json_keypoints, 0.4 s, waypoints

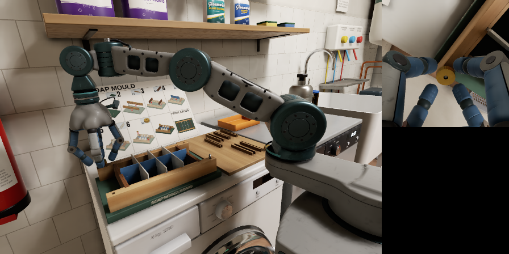R 583 366 88, 0 0 -100, -96 27 0, 38, tips 0 -28 157, 29 0 157, 0 29 158, -29 0 158. Base. Camera 7 466 327, 76 -57 -30, -61 -79 -7
{"arm": {"points": [582.4, 366.0, 208.4, 610.8, 357.9, 88.5, 554.8, 373.8, 88.3], "thumb": [0.0, -28.4, 157.1], "index": [28.6, 0.0, 157.4], "middle": [0.0, 28.7, 157.8], "ring": [-29.3, 0.0, 157.7]}, "base": [0.0, 0.0, 0.000]}

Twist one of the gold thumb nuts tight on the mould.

{"arm": {"points": [582.7, 366.7, 205.3, 606.7, 382.3, 85.2, 559.0, 349.5, 85.4], "thumb": [0.0, -28.4, 157.0], "index": [28.7, 0.0, 157.4], "middle": [0.0, 28.6, 157.9], "ring": [-29.2, 0.0, 157.8]}}
